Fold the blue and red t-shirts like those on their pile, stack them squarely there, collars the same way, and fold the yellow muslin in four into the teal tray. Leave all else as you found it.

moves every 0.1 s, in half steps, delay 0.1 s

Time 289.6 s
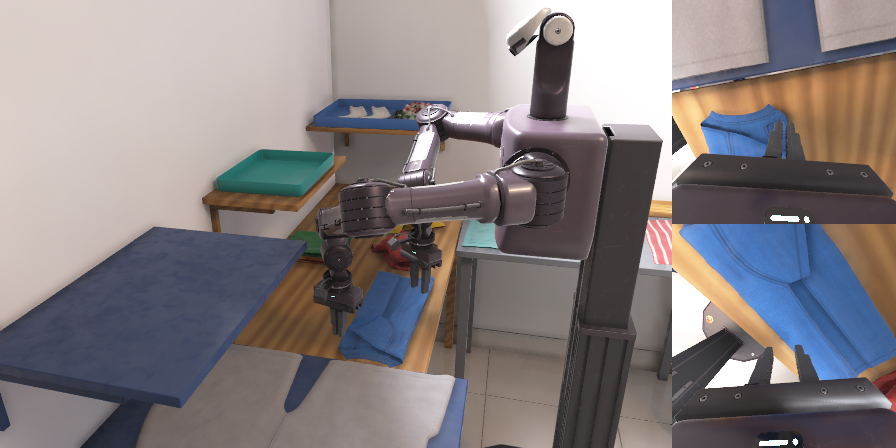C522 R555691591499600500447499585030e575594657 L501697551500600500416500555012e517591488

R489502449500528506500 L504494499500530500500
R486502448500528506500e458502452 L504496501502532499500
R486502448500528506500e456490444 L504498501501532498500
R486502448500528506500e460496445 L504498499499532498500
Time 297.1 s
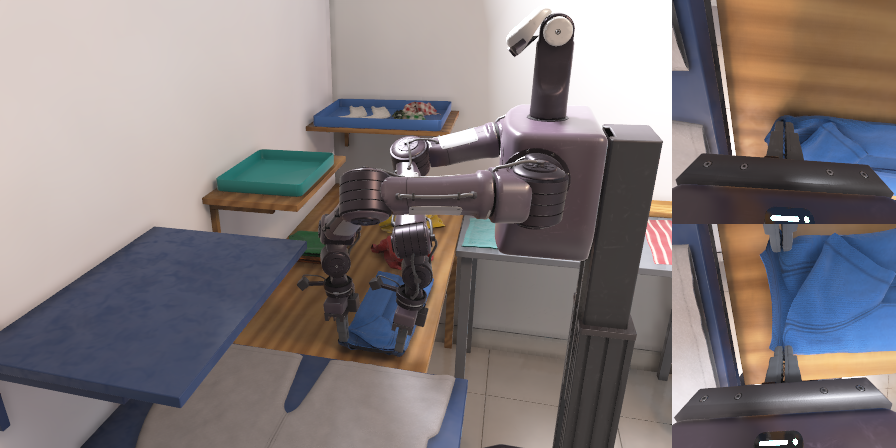C522 R537703542483598505530500595002e551603605 L504703555507600498530500595002e517589499

L502494501
R502498501
hold
hold
R503492503 L502492501
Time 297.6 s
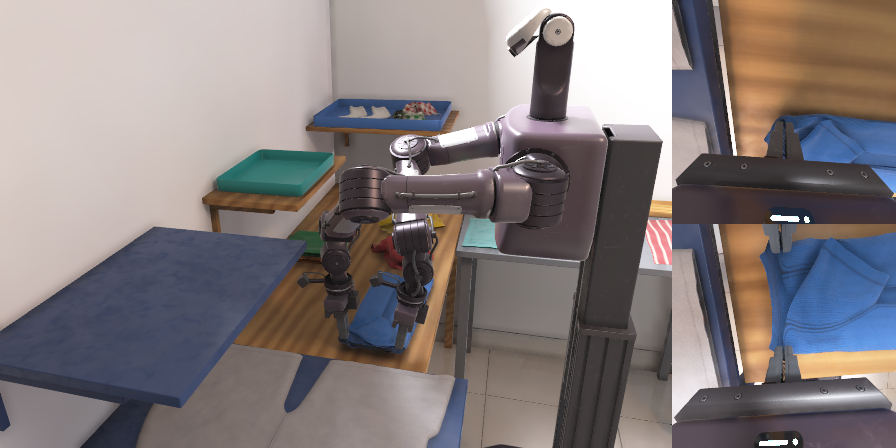C522 R537701542483598505530500595002e551602605 L504702555507600498530500595002e517588499

R504484505 L503484503
R504478507 L504476507
R505472509 L505470511
R506466513e497468511 L506466513
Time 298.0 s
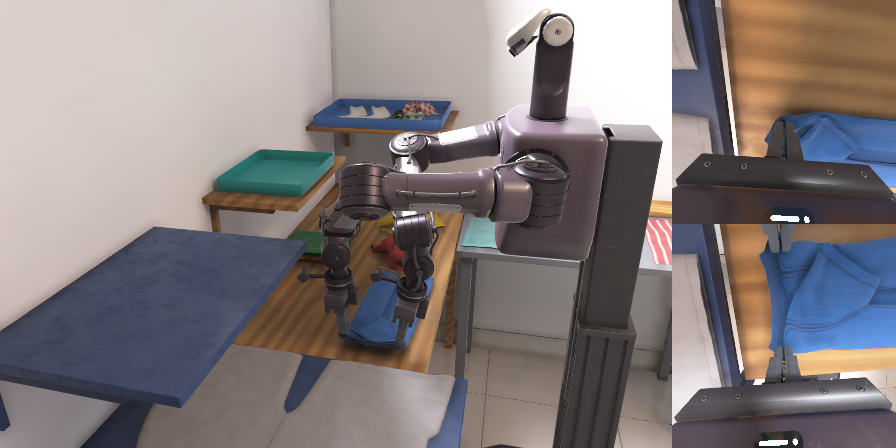C522 R537698543483598505530500595002e551601606 L505698556507600498530500595002e517586499

R507464517e496450507 L507464515
R510464518499498498500e498456515 L508464519
R510466518e499460519 L508464520
R508468520e502456514 L509466522e501492510
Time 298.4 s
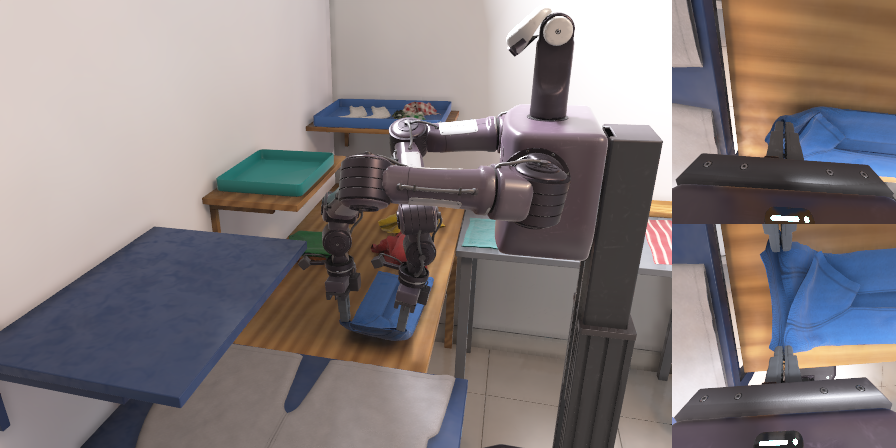C522 R538690547483598505529500596002e550592609 L506691559507600498530500595002e517582499

R509468524e503462518 L509468522e503484518
R511470528 L510470526
R511472528 L511472530
R511476528 L513476528
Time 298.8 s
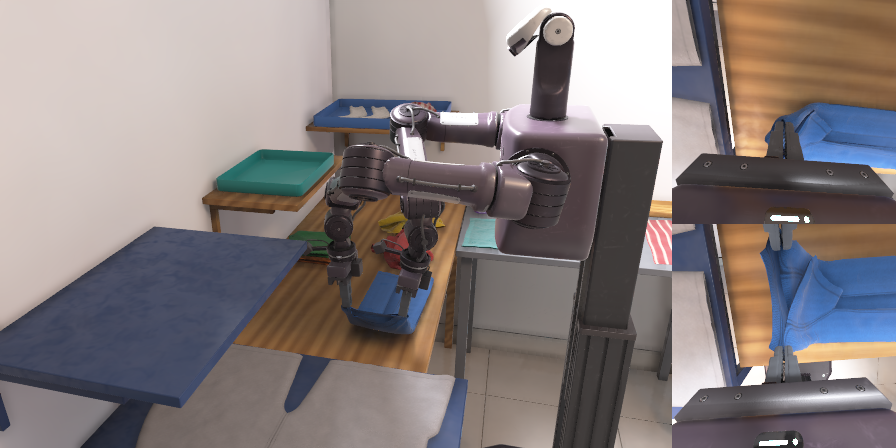C522 R540684552483599505529500596002e551584614 L507684565507600498530500595002e518578502

R510480526e507476523 L509480524
R508486519e506470513 L508484520501500502500
R506490513e506472505 L507490515
L504494505
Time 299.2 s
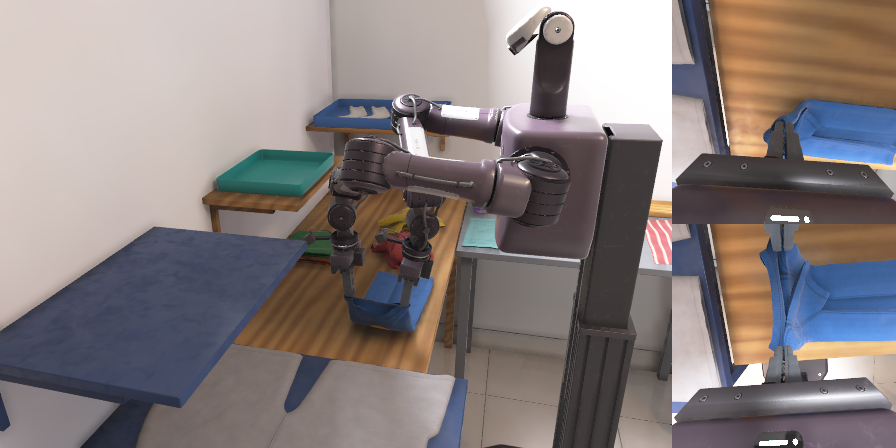C522 R541680557484599505529500596002e552579618 L509680570506600498530500595002e519577506

hold
R502498499
hold
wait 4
B500497500
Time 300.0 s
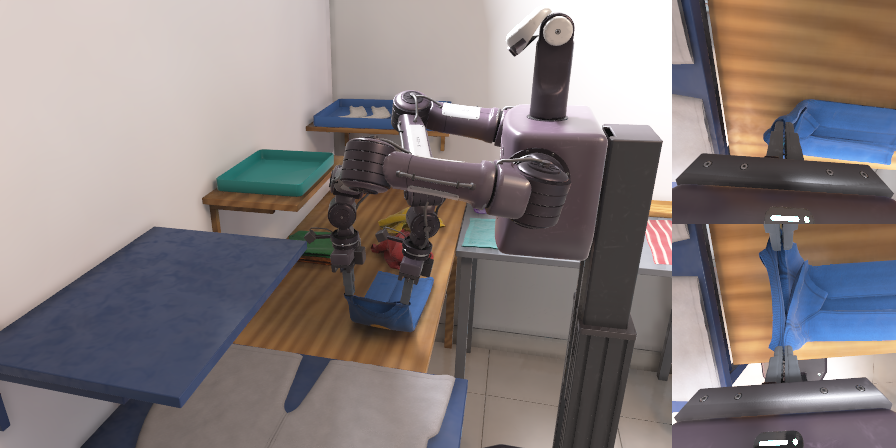C522 R542680557484599505529500596002e552577619 L509680570506600498530500595002e519577507

B500488500
B500475500
B500462500
B499452500
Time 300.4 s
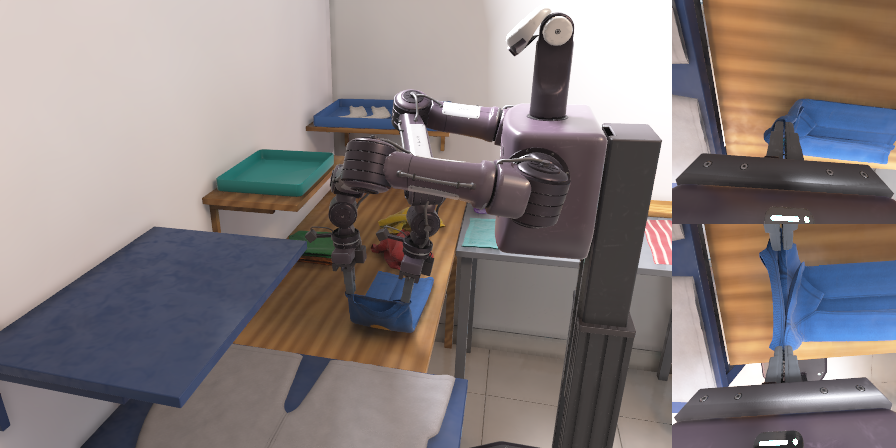C522 R543680563484599505529500596002e555577628 L511680576506600498530500595002e522577516

B499446500
B500443500
B500443500
B500446500
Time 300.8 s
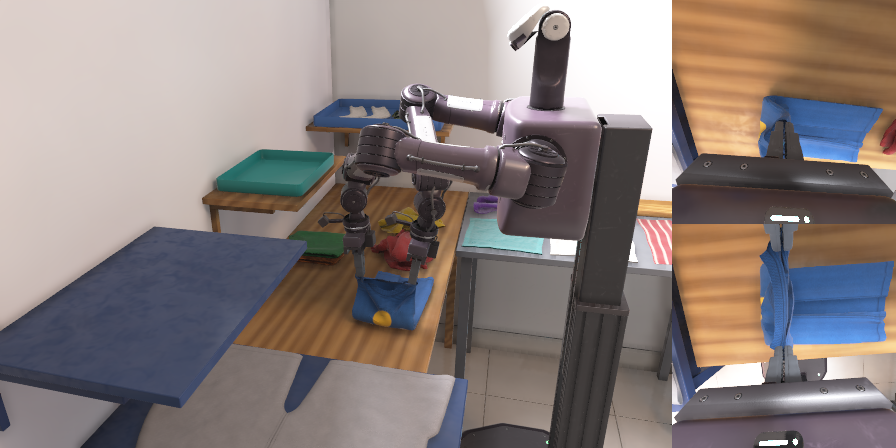C522 R550679585483599504529501596002e561577646 L518680598506600498530501595002e527577534

B499452500
B500462500
B500473500
B500486500
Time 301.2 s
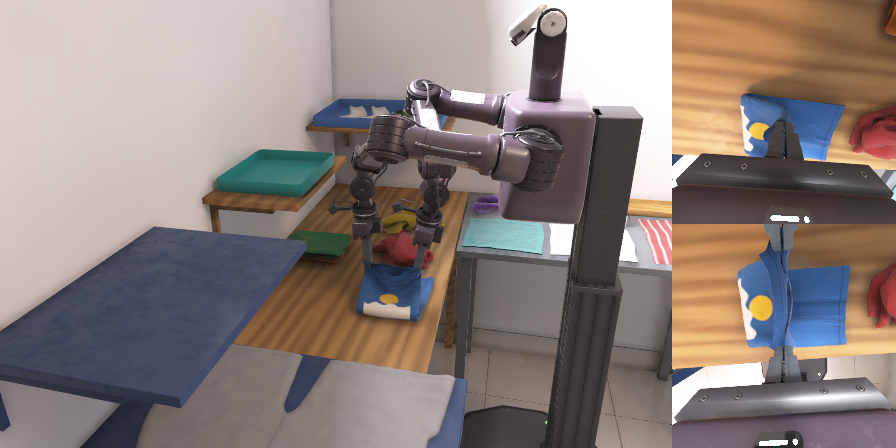C522 R557680605484599504529501596002e567577666 L524680618506600497530501595002e534577554

hold
hold
hold
hold
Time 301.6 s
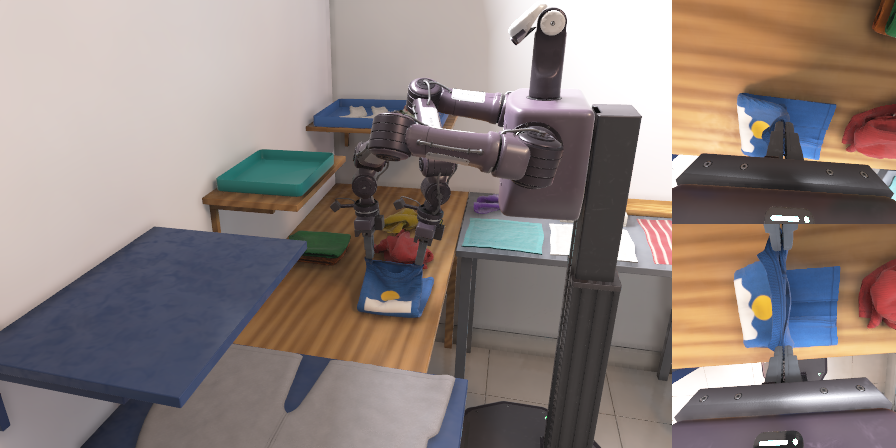C522 R557680608484599505529500596002e568577669 L524680620506600498530500595002e535577557

hold
hold
hold
hold
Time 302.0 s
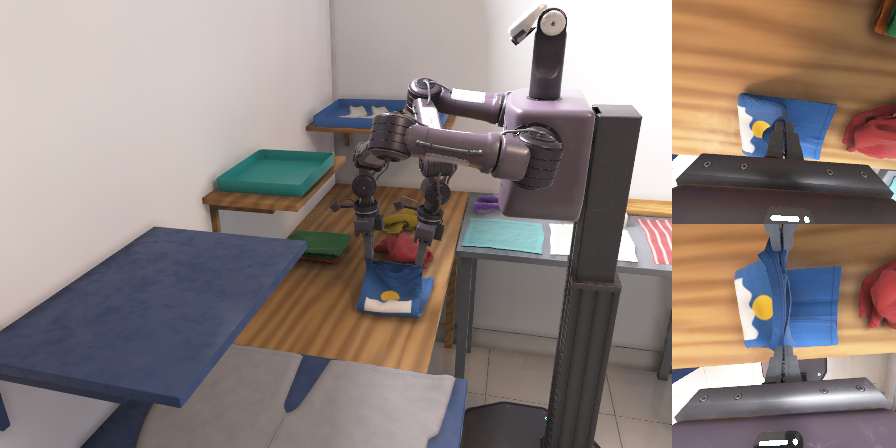C522 R557680608484599505529500596002e568577669 L525680621506600498530500595002e535577557

hold
Le498512501
Le496526493
Le495538489
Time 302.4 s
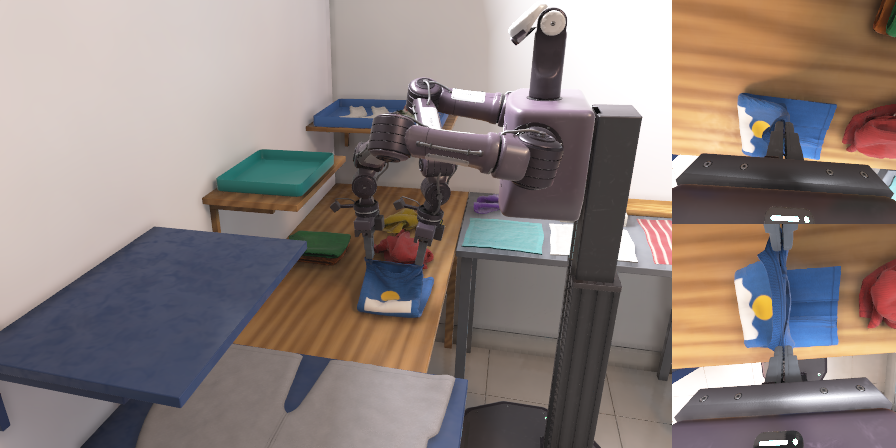C522 R557679608484599505529500596002e568577669 L525680621506600498530500595002e534577557

Le493544492
R502498501 L502498501e497538497
R506502505 L506502505e499518504
R508506512499500502500 L510506512499500502500e504504520
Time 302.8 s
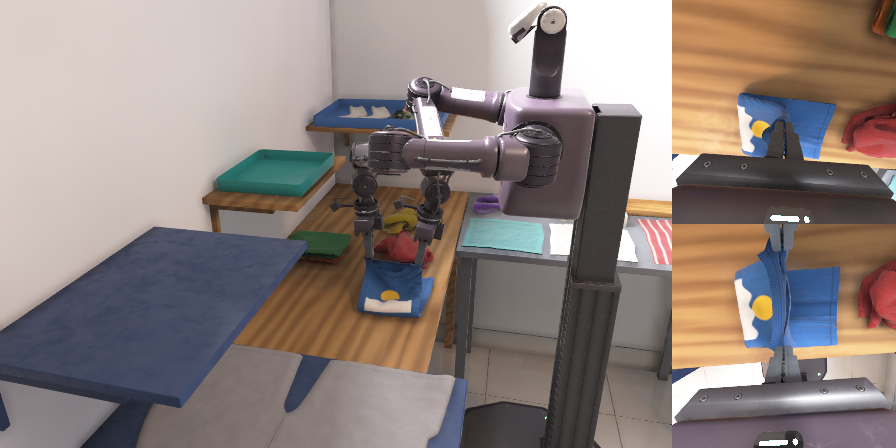C522 R557679608484599505529500596002e568576669 L524679621506600498530500595002e533585554

R508504520497500505500 L509504522
R514510527495500506500 L512510526499500504500
R516514531495502506500 L516514531499500504500
R517518535495502506500 L516516533497500505500
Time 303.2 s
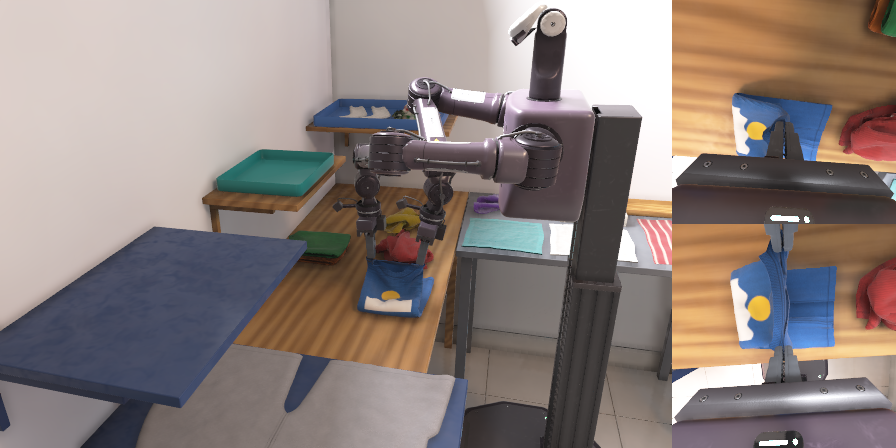C522 R559681612481598503529503596002e569577674 L526681625504600497530501595002e534586558

R516518533495500506500 L514518533497500505500
R516520533495500506500 L514518533500500506500
R514520533495502506500 L516520531500502506500
R514520531495502506500 L513520529499500504500
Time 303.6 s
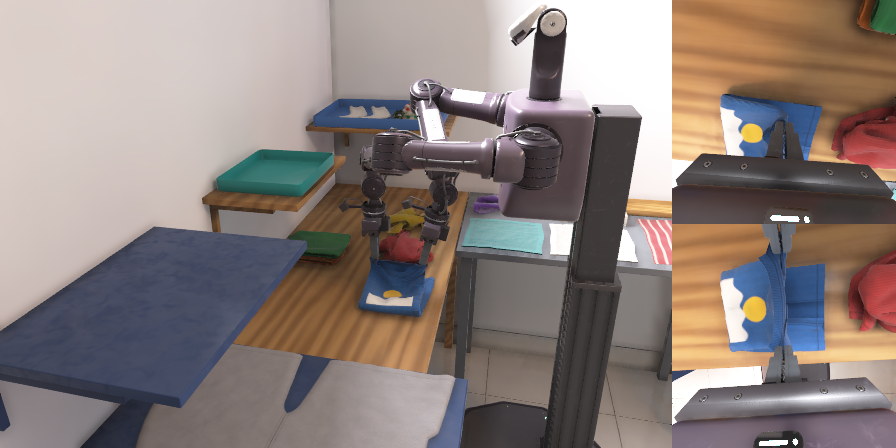C522 R562686620476597499530508595002e573581685 L530686633500600496530504595002e537590569

R515522529495500506500 L514522527497500503500
R515524529493500504500 L514524527497500503500
R515526529492500502500e526510544 L513524528
R513526528492500502500e531514547 L513526528496500501500
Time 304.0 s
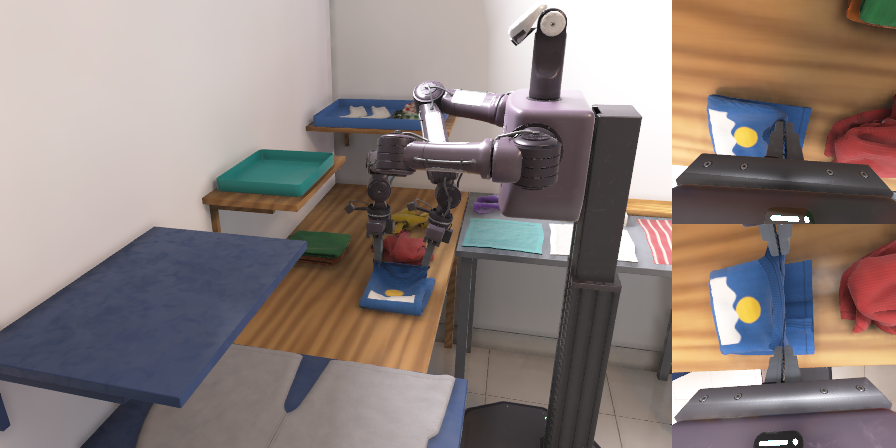C522 R565691626473596496530513595002e577583692 L532691639498600494530507595002e540592576

R511526524492500502500e543528554 L513528523
R513528523492500502500e550542560 L513528523497500503500
R511530522494500502500e552546553 L510530520
R510532520496500501500e549544544 L510530520
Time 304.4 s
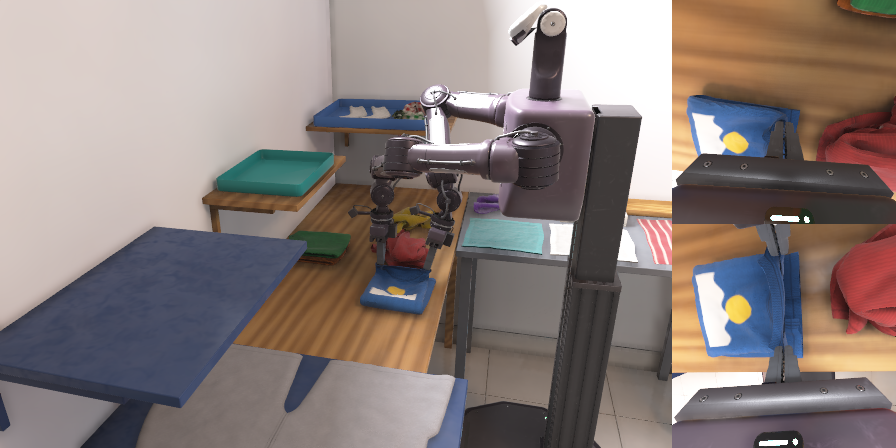C522 R567697632472595490530519594002e586589703 L534697645497600491530510595002e545597585

R509530516e543542533 L508530514500500500500
R505526511e533534526 L507526510500500500495
R504520507e526528517 L504520507
R503514503e518520511 L503512503
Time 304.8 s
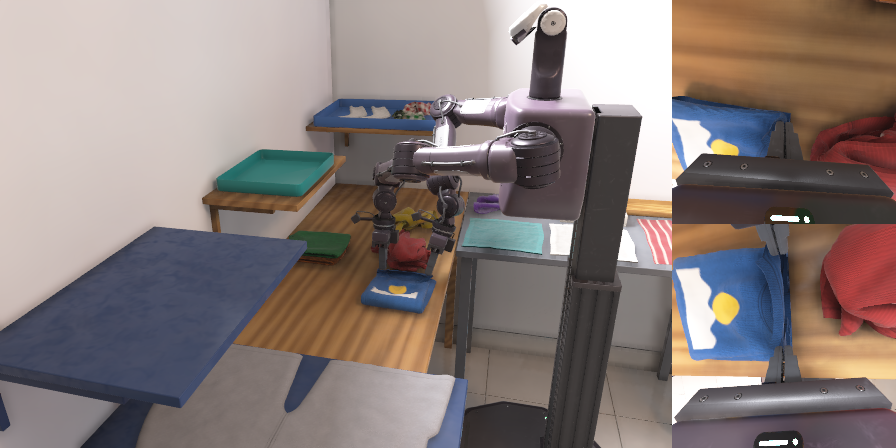C522 R569704637471595488530521593002e595598710 L536704649497599490530510595001e550602590

R502508501 L502506499
hold
hold
R501498498
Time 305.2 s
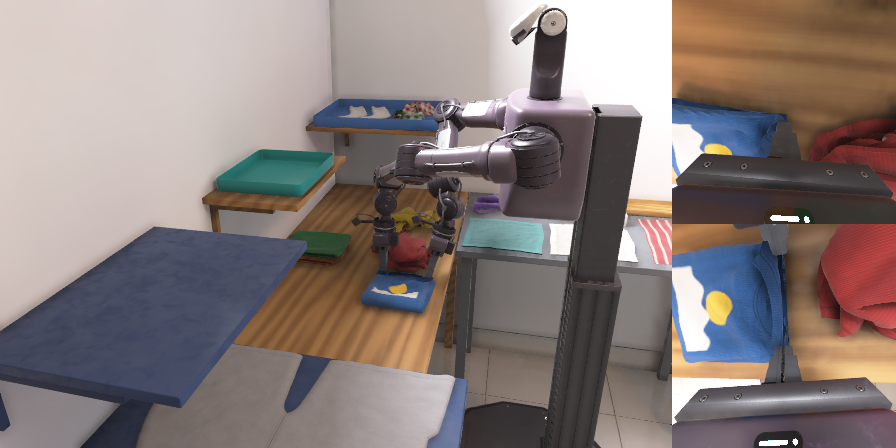C522 R569706637471595488530521593002e597601712 L536706650497599490530510595000e552603592

R501498498500500500512
hold
hold
hold
hold
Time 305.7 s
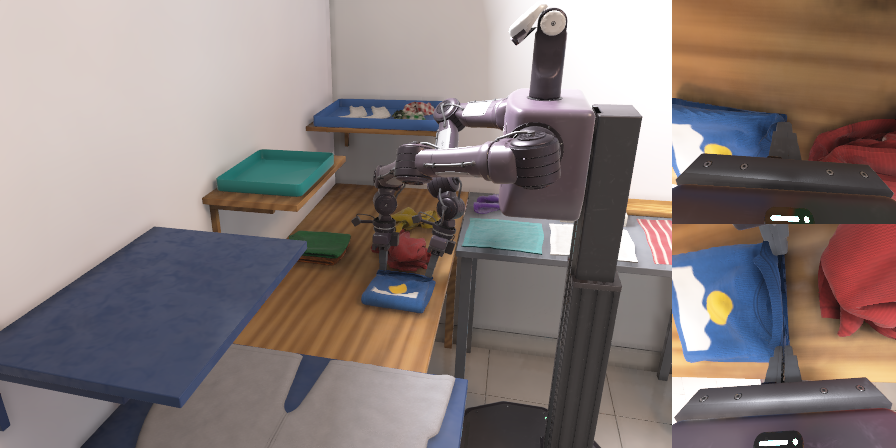C522 R569705637471595488530521593002e597601712 L536706650497599490530510595000e552603592

hold
hold
hold
hold
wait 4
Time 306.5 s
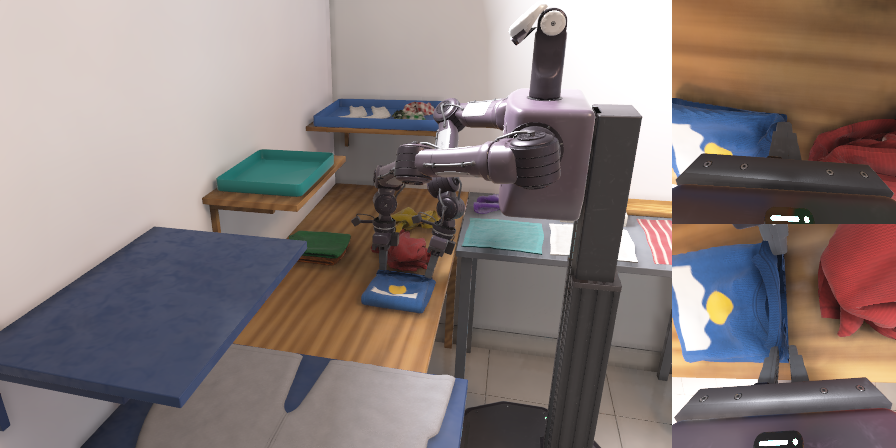C522 R569706637471595488530521593014e597601712 L536706650497599490530510595000e552603592

R501500496
hold
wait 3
Le504512501
hold
